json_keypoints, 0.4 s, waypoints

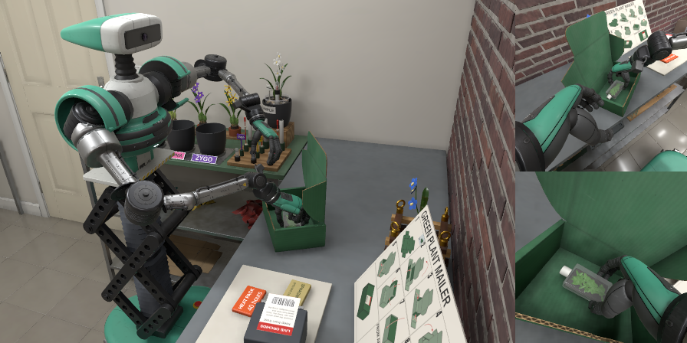R 554 15 877, 2 16 -99, 92 38 8, 50, tips 16 13 124, 24 78 125, 7 77 125, -11 43 56, -22 42 51. L 397 171 1015, -7 -42 -90, -97 23 -3, 51, tips 15 -14 125, 21 -80 126, 4 -80 125, -12 -81 121, -28 -83 110. Base. Camera 869 -1102 1650, -32 83 -45, 94 34 -4
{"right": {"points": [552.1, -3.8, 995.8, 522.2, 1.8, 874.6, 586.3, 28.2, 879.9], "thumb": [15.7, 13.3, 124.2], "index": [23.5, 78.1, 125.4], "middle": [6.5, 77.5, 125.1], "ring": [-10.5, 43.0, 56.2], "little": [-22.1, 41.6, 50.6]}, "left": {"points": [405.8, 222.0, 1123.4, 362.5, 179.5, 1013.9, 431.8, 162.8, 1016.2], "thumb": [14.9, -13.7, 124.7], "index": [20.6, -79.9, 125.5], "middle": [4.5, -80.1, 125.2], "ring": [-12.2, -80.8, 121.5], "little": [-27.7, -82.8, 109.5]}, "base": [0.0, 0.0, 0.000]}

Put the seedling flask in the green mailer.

{"right": {"points": [551.3, -5.0, 992.0, 528.1, 3.3, 871.3, 579.2, 24.3, 875.7], "thumb": [15.9, 22.8, 123.4], "index": [22.9, 72.9, 124.4], "middle": [6.5, 73.0, 124.3], "ring": [-10.7, 43.3, 56.1], "little": [-21.5, 41.2, 51.4]}, "left": {"points": [405.6, 222.4, 1123.4, 362.3, 179.9, 1013.9, 431.7, 163.2, 1016.2], "index": [20.6, -80.0, 125.6], "middle": [4.5, -80.2, 125.1], "ring": [-12.2, -81.0, 121.5], "little": [-27.7, -83.5, 109.4]}, "base": [-0.4, 0.2, 0.000]}
